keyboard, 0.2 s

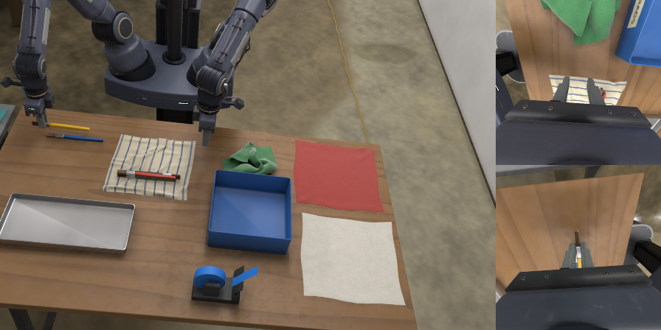R -506 1199 1234, 0 100 0, 2 0 100, 9. L 11 1136 1167, 0 100 0, -3 0 -100, 34. Base. Camera 1248, 9 73 68, 99 -12 0

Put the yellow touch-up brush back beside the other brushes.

R> d24 r2 s10 x2
